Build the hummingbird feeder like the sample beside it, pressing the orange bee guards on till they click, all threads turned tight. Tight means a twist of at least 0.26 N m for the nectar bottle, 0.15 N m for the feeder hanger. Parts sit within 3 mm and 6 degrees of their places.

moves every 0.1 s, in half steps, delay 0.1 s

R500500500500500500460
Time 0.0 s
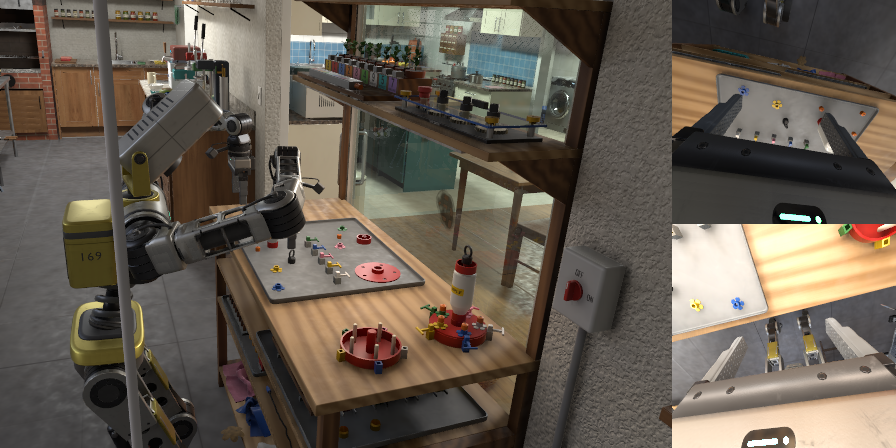C520 R476648607500600500534500406110e479605536 L437639664500600500467500594110e372582695

R516504488500504500460
R541508468500510500460
R569516445500518500463
R588522431500526500500
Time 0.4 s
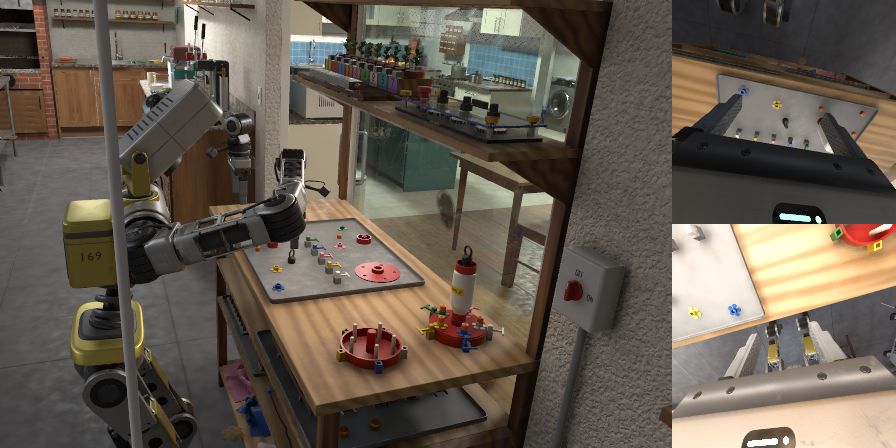C520 R484649601500600500527500404039e480607530 L437639664500600500467500594110e372582695

R599526424500532500500
R600530423500538500500
R599534424500542500500
R597538426500542500500e498518464
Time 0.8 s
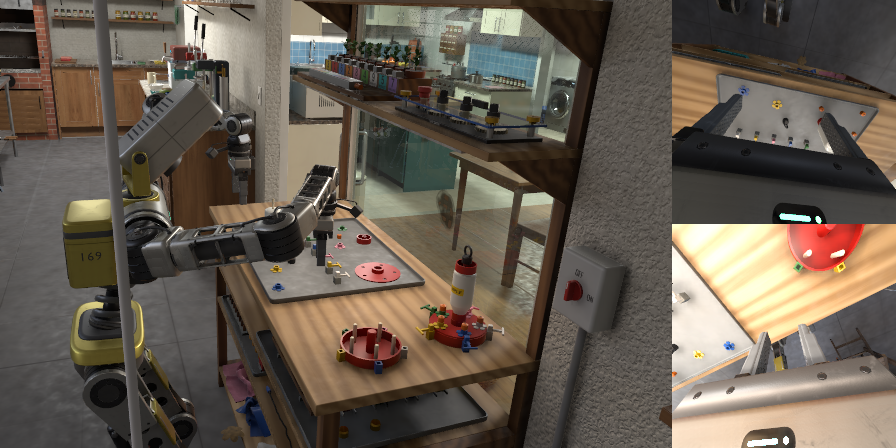C520 R505656584500600500500500400040e480612518 L437639663500600500467500594110e372582695

R596544427499542499500
R594552428499540499500
R587564432499538499500
R578576440499534499500
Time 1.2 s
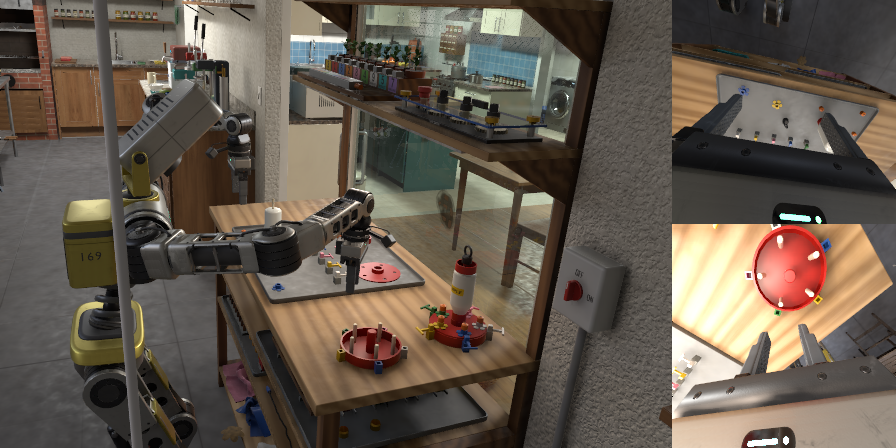C520 R525667569499600500470500405040e480618513 L437639663500600500467500594110e372582695

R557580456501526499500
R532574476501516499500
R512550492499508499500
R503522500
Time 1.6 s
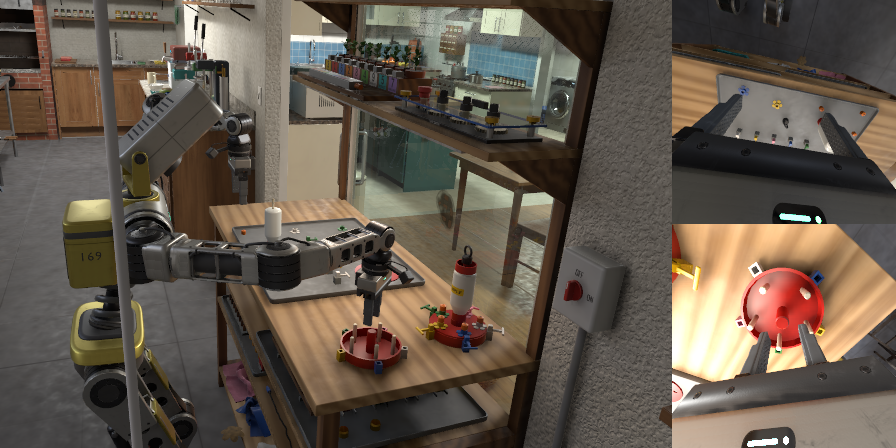C520 R533682562500600500457500410040e481625513 L437639663500600500467500594110e372582695

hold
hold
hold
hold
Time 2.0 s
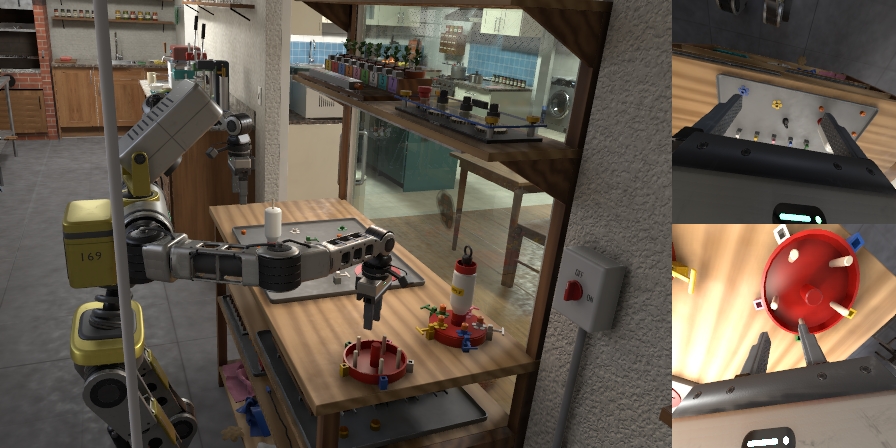C520 R533682562500600500457500410040e481625513 L437639663500600500467500594110e372582695

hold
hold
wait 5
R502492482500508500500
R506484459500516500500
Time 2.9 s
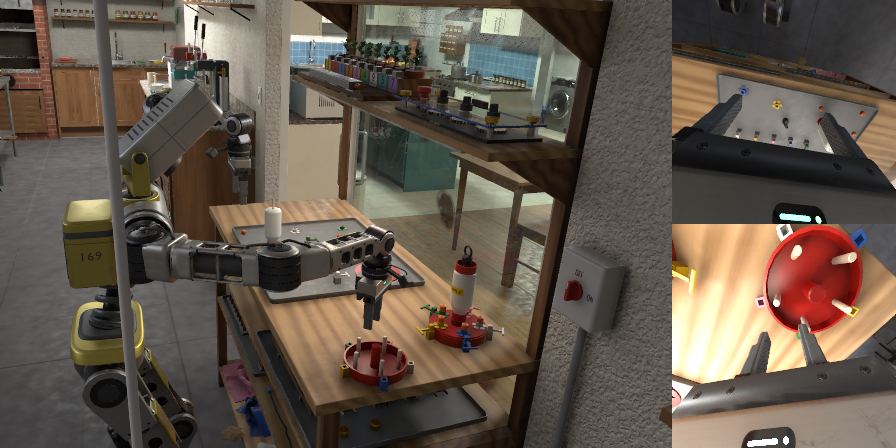C520 R533682562500600500457500410040e481625513 L437639663500600500467500594110e372582695

R510482437501528499500
R511488428501534499500
R508506444500528500500
R507522469500516500500
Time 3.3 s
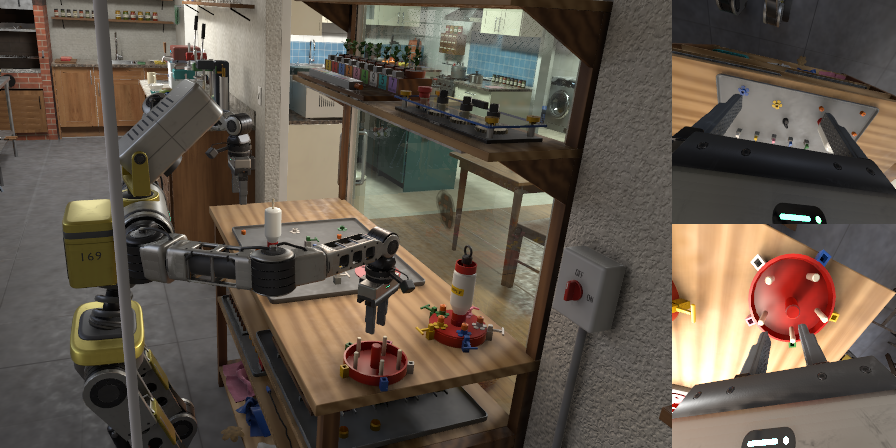C520 R535679549501600500439501421040e478624504 L437639663500600500467500594110e372582695

R503522489500508500500
hold
hold
R500500500
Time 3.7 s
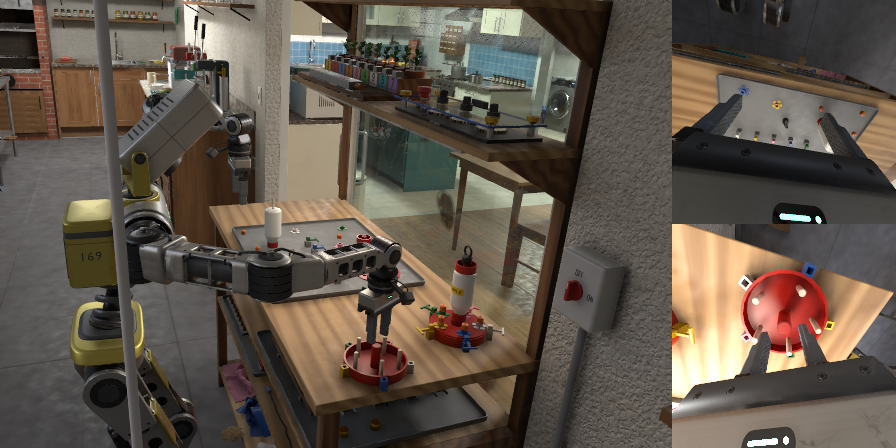C520 R536682546500600500435501424040e477625504 L437639663500600500467500594110e372582695

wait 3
R500518500
R500536500
R500544500
R500542500
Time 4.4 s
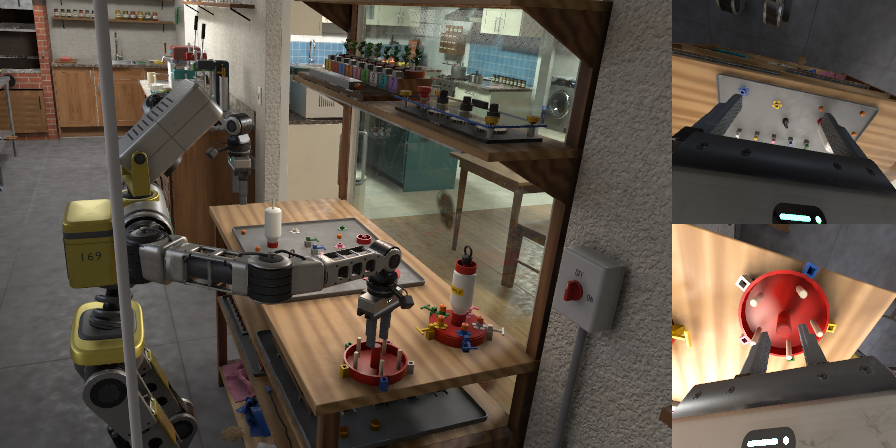C520 R536687546500600500435500424040e478628504 L437639663500600500467500594110e372582695

R500532500
R500520500e503502503
R500508500e503498503
Re501498501
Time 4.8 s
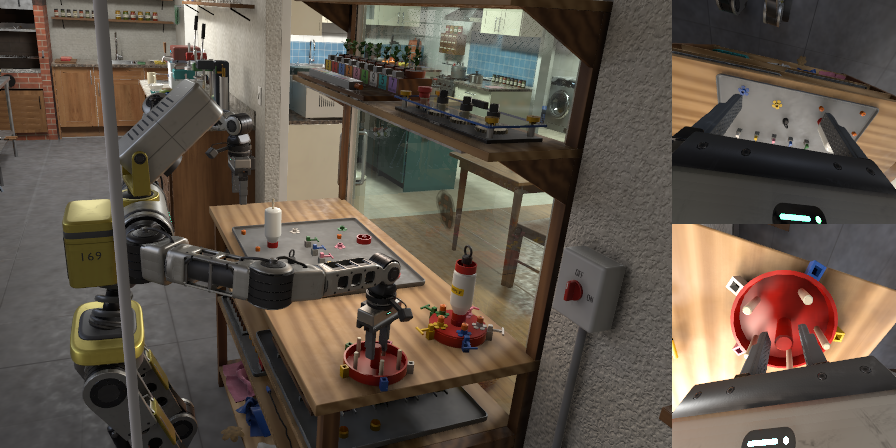C520 R536693546500600500435500424040e478629504 L437639663500600500467500594110e372581695

hold
R500500500500500500471
hold
hold
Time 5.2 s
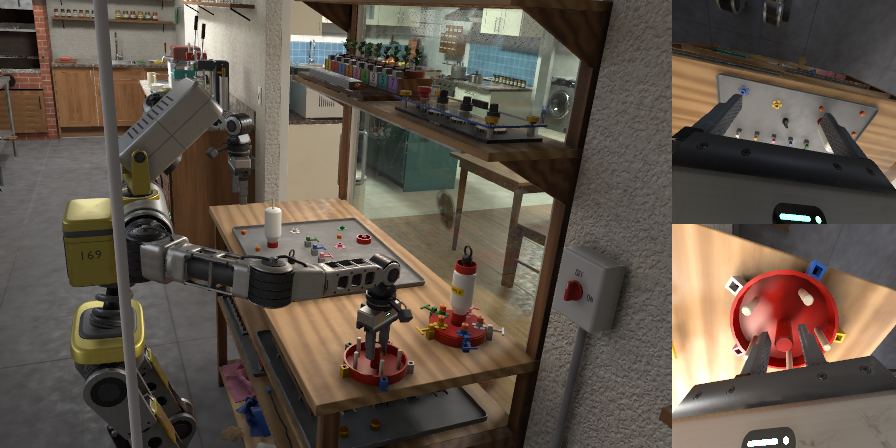C520 R536693546500600500435500424022e478629504 L437639664500600500467500594110e372581695

hold
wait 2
R495478515500496500500
R487458533500492500500
R473454568500484500500
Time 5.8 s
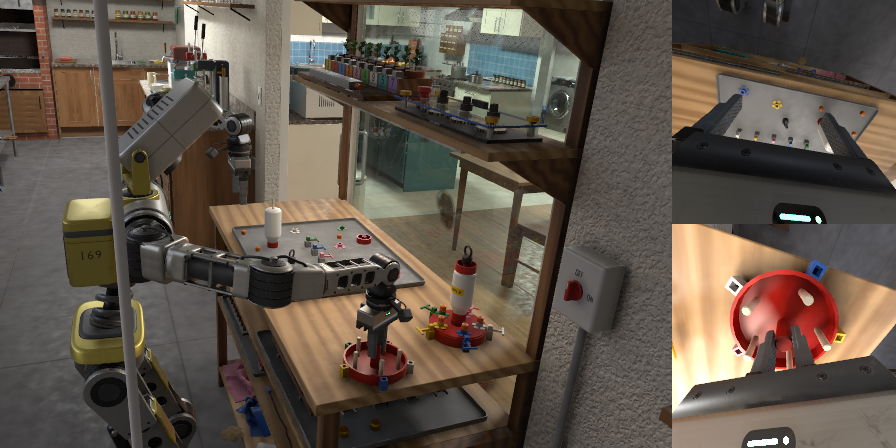C520 R535692547500600500436500423021e478629504 L437639663500600500467500594110e372581695

R461468597500476500500
R455482614500468500500
R455490614501466501500
R453496612501464501500
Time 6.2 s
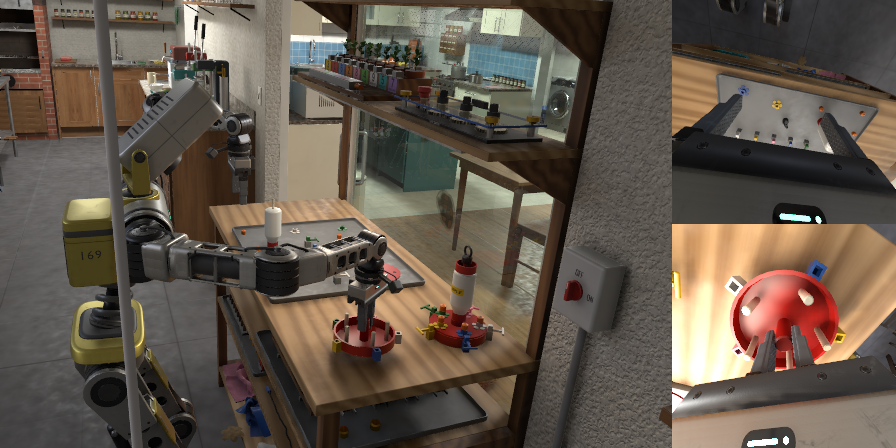C520 R527685569500600500453500412021e481626515 L437639664500600500467500594110e372581695

R452502614500466500500e512494573
R453510612500468500500
R458516606500472500500
R469530576500482500500
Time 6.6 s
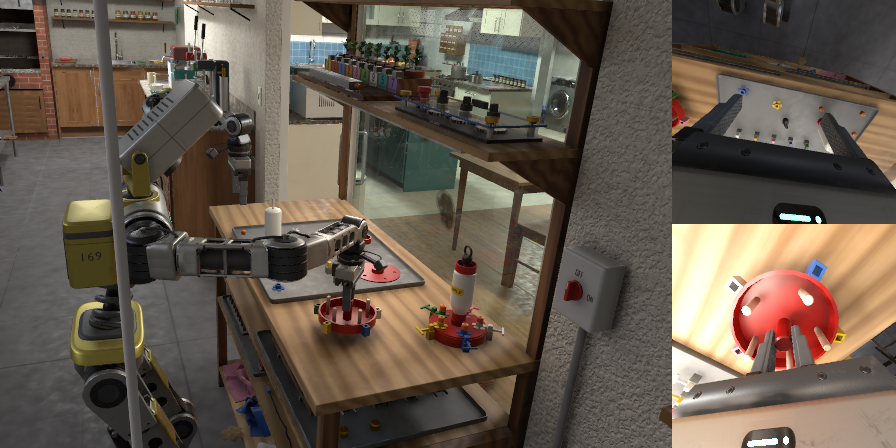C520 R517686593500600500476500403021e483626532 L437639664500600500467500594110e372582695

R484538544500490500500
R495530518
R497516506
R500506500
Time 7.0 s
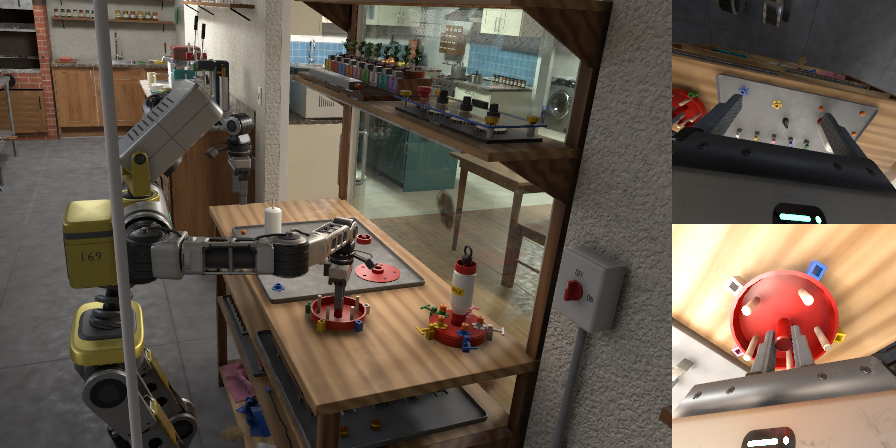C520 R514693602500600500482500402021e483629537 L437639663500600500467500594110e372582695

R501504499
hold
hold
hold
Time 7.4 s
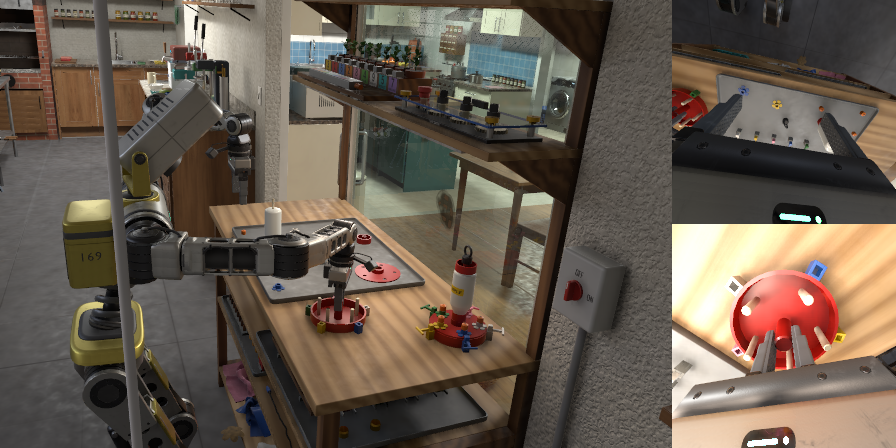C520 R514693602500600500482500402021e483629537 L437639664500600500467500594110e372582695

R499500499500500500515
hold
hold
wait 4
L503500503500500497500
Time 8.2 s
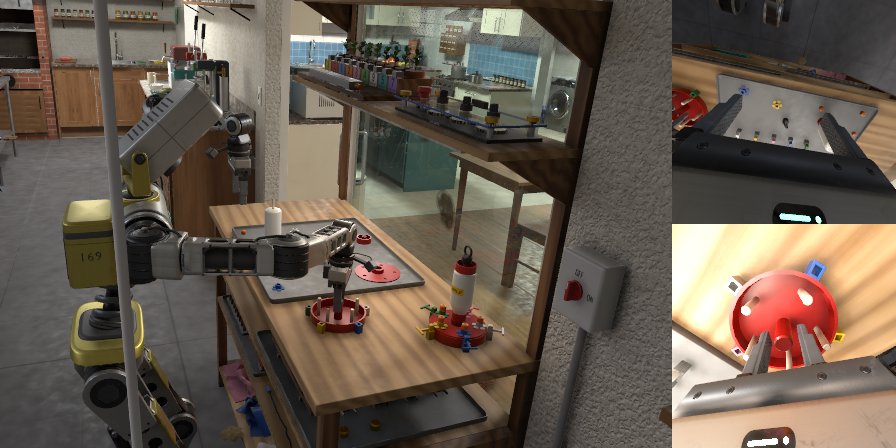C520 R514693602500600500482500402036e483629537 L437639663500600500467500594110e372582695

L505502509500498494500
L509504516502496493500e491502502
L514504522503496489500e486500502
L520504528502496485500e480504502
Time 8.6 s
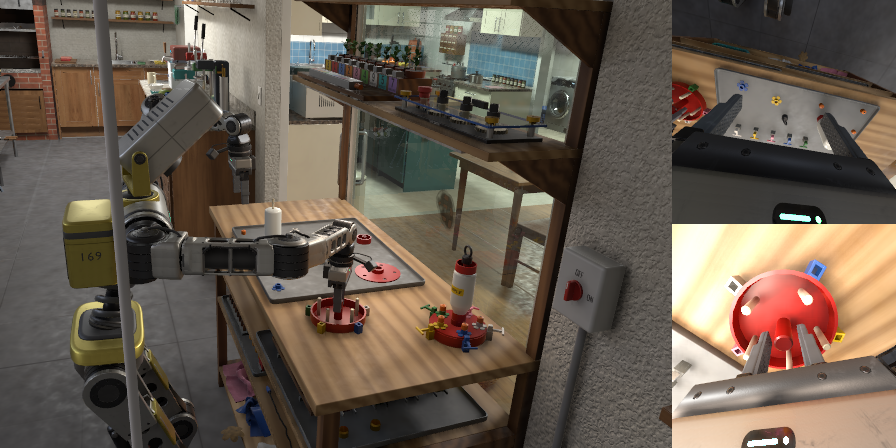C520 R514693602500600500482500402036e483629537 L439639667506600501465501594110e370583696

L521506535502494482500e476510506
L522506542504494478500e471512507
L526506547504494475500e469512507
L527506551506494473500e467516508
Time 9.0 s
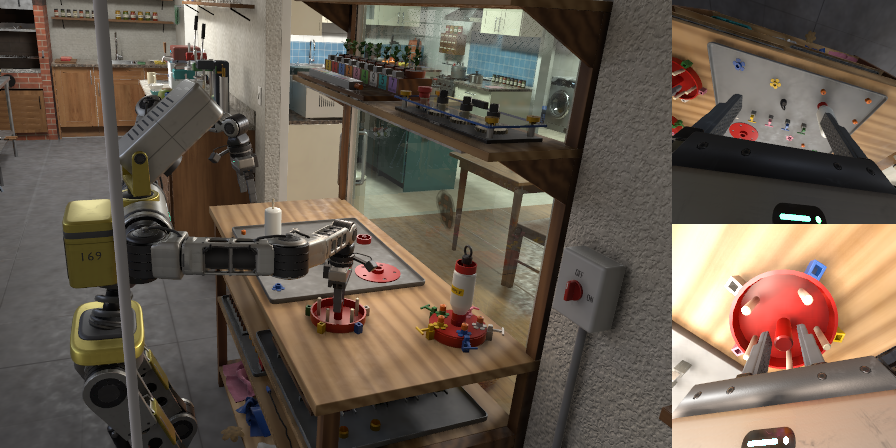C520 R514693602500600500482500402036e483629537 L444641675521598504461505592110e364585697

L530506554507496469500e464520508
L530504557509498468500e463524509
L530504557507498466500e463528509
L530504557509500465500e461532511
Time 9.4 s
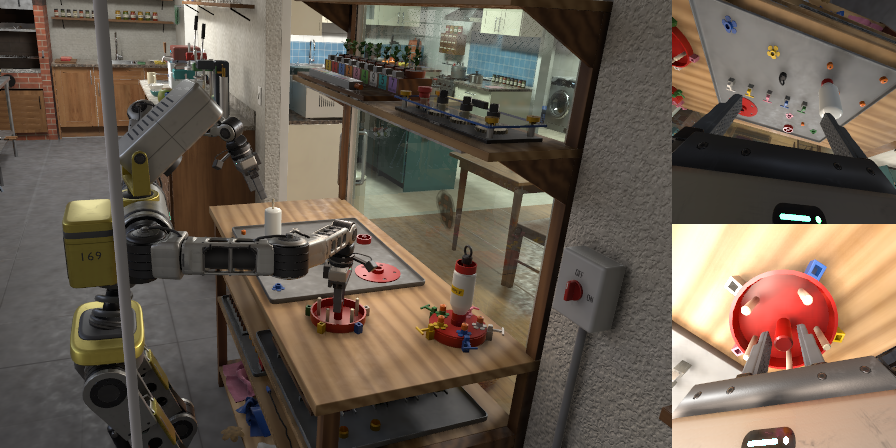C520 R514693602500600500482500402036e483629537 L450642687543590509461510591110e357590699

L530502551509504462500e461536511
L530502545509508462500e464540511
L531502537509510462500e468546513
L531502526510514461500e471550513
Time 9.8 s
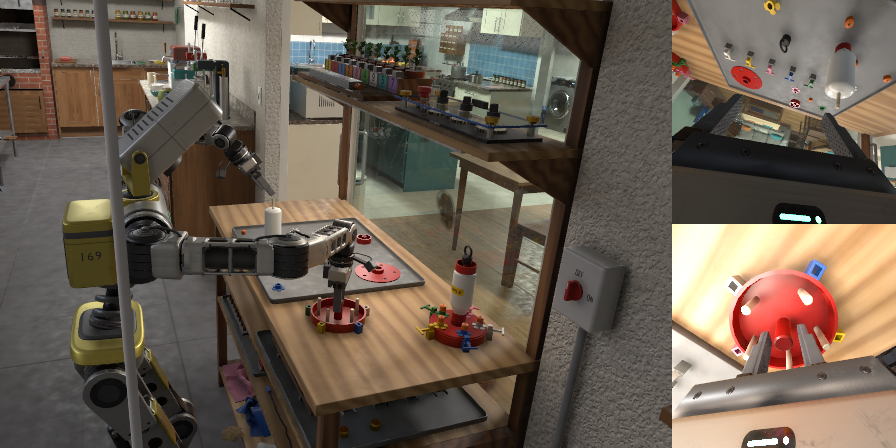C520 R514693602500600500482500402036e483629537 L457642697567574511469514594110e349599702

L533498510512518460500e477552513
L536492495512522457500
L539478481512526451500
L543458464517532444500e494560514
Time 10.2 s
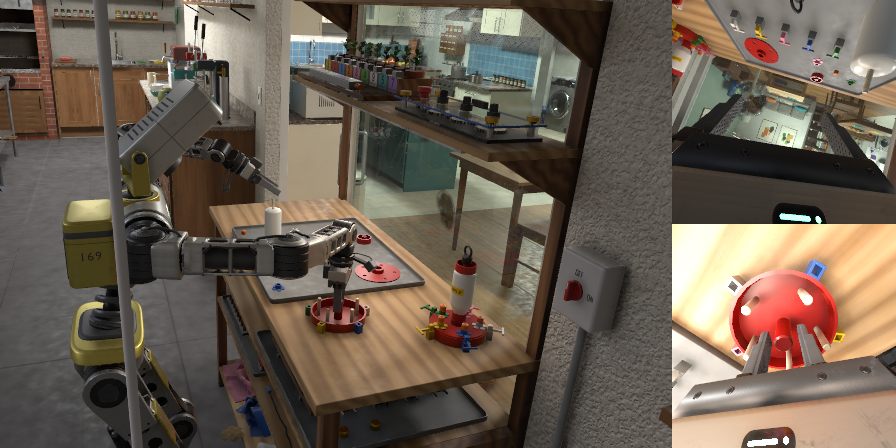C520 R514693602500600500482500402036e483629537 L464641697586551505486513598110e345608704

L541432447519538437500e502562514
L532410431522542432500
L515396419525546432500
L498392405529550433500
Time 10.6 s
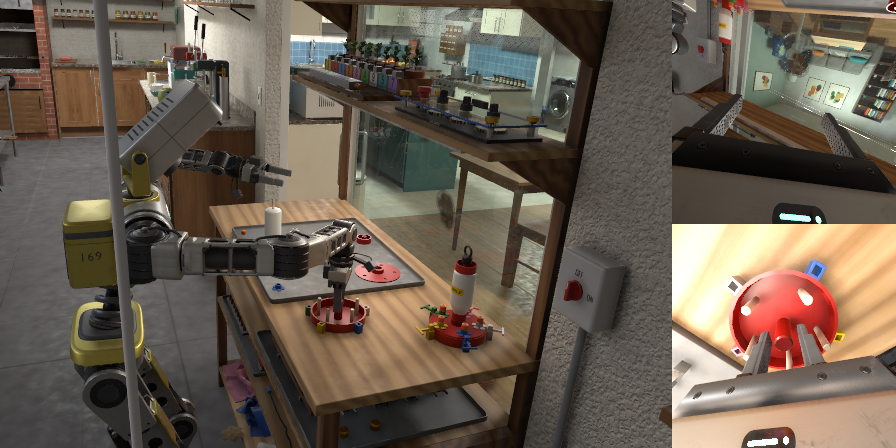C520 R514693602500600500482500402036e483629537 L471625684598508482518498598110e345621707

L480402397531552436500
L463420388536556441500e536542513
L451448383542560448500
L439476382549560456500e549536512
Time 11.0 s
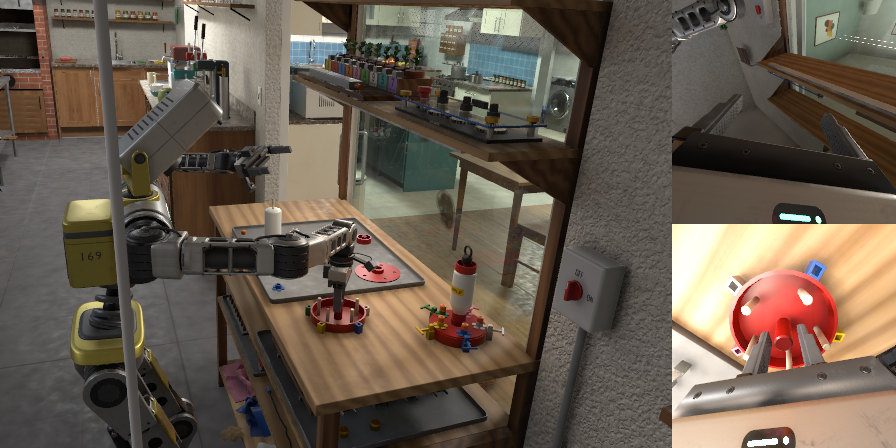C520 R514693602500600500482500402036e483629537 L464605658574475438548455575110e354631710

L435508389553560463500
L431532400558558469500e549504510
L436558420563554478500e543478509
L439574439567552482500
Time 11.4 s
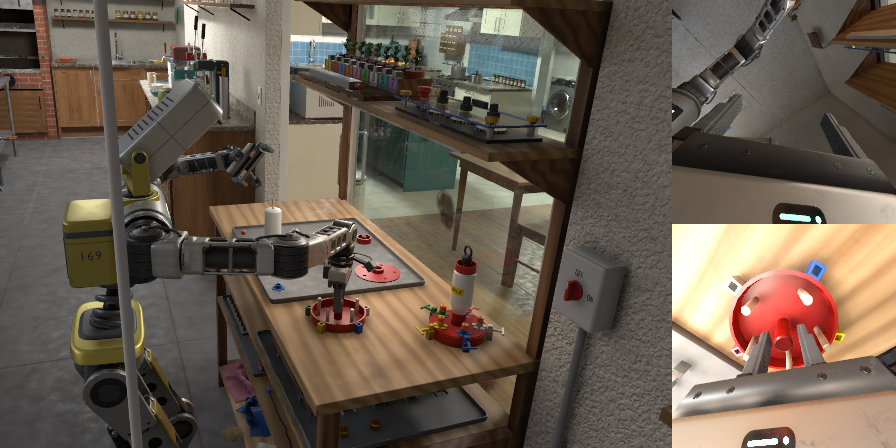C520 R514693602500600500482500402036e483629537 L450611638536495407556421526110e364633712

L448586461570546488500
L461594487573538494500
L471590510572532497500
Re501500499 L479584530572526499500e530450497
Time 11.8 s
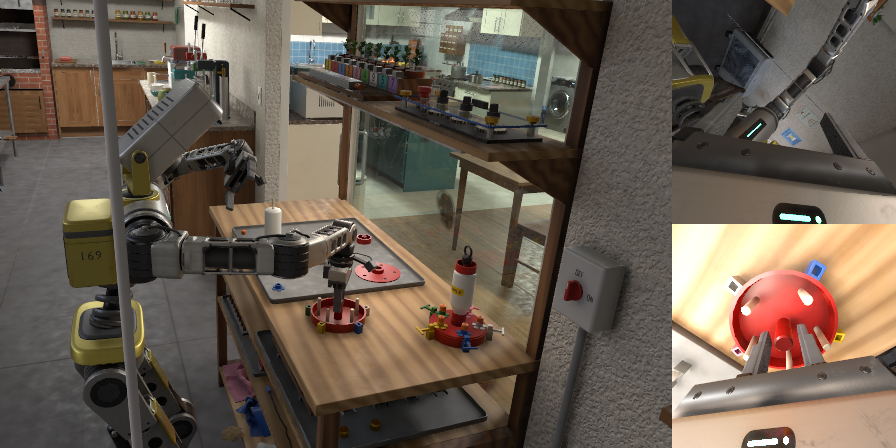C520 R514693602500600500482500402036e483629537 L441628633512537408550418473110e372631712

L488576546571520501500e520442498
L493564561571514501500e524450494
L499550568568508503500e527466494
L505534571562504503500e524468494
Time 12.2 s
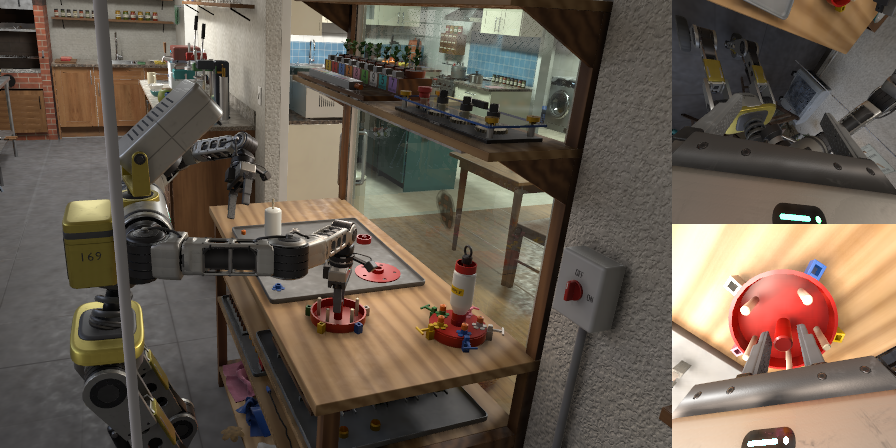C520 R514693602500600500482500402036e483630537 L439643643501578437544444430110e378622712

L505522571556500503500e520468493
L505512568552498501500e513470494
L505504563545496499500e512472492
L506496554538496500500
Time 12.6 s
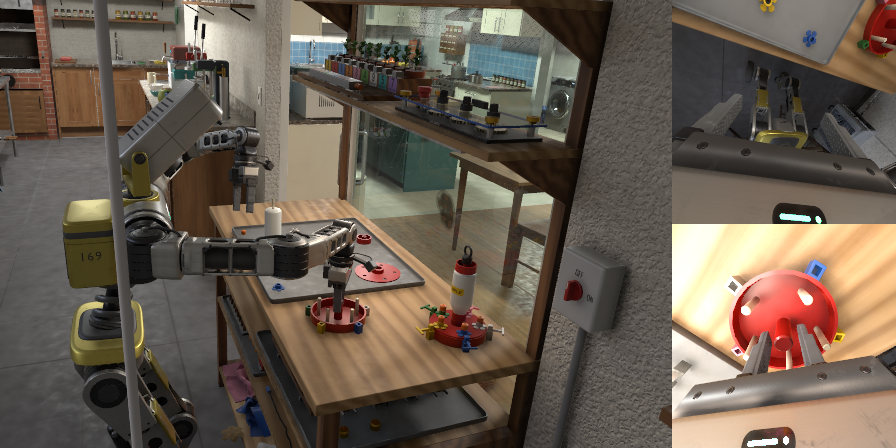C520 R514693602500600500482500402036e483629537 L440647658500596474545477414110e382616710

L505492547533494500500
L502492538527494500500
L501494528520496501500
L500496518513498502500
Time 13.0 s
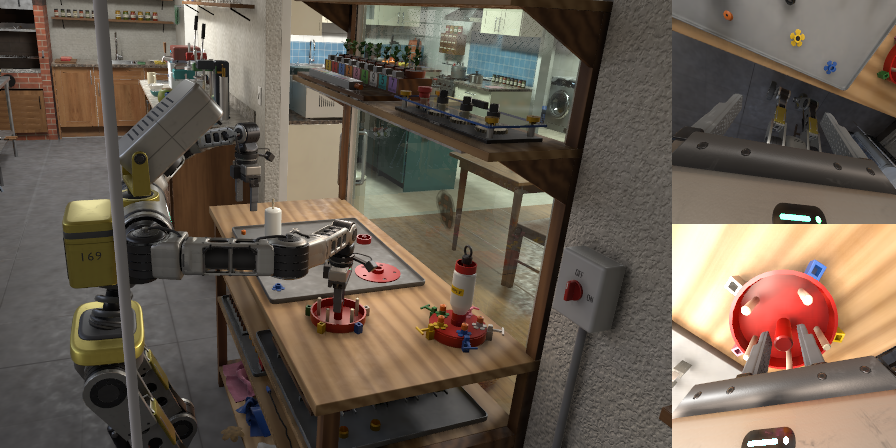C520 R514693602500600500482500402036e483629537 L441646669500600497549498413110e384611709

L500498508
L500498503501500499500
L500500500
hold
